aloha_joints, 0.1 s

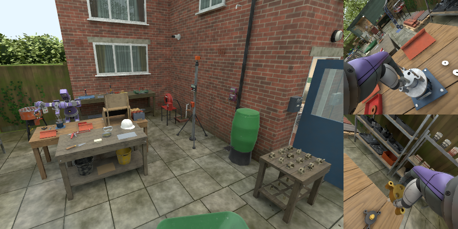R joints 157 71 -107 107 64 -110 96, 489 -438 1037, 2 -5 -100, 33 -94 6, 42, tips 15 17 125, 24 76 126, 6 72 126, -10 43 56. L joints 135 -3 -93 93 64 -94 94, 497 -139 956, 3 9 -100, -100 0 -3, 2, tips 15 -34 124, 17 -56 126, 6 -45 63, -10 -43 55. Torso joints 335. Base. Camera 4045 544 2097, -85 40 -34, 42 91 1
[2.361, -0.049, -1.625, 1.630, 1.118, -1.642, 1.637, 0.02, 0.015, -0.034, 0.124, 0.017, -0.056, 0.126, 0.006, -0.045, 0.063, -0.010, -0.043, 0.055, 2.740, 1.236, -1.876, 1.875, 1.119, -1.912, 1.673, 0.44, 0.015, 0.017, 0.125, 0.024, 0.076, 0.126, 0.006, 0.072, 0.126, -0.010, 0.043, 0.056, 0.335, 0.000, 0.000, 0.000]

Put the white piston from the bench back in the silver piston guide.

[2.351, -0.049, -1.631, 1.633, 1.109, -1.638, 1.643, 0.00, 0.016, -0.043, 0.121, 0.018, -0.046, 0.122, 0.006, -0.045, 0.063, -0.010, -0.043, 0.056, 2.744, 1.234, -1.874, 1.874, 1.121, -1.916, 1.670, 0.28, 0.016, 0.041, 0.120, 0.022, 0.064, 0.124, 0.006, 0.060, 0.122, -0.010, 0.043, 0.056, 0.335, 0.000, 0.000, 0.000]
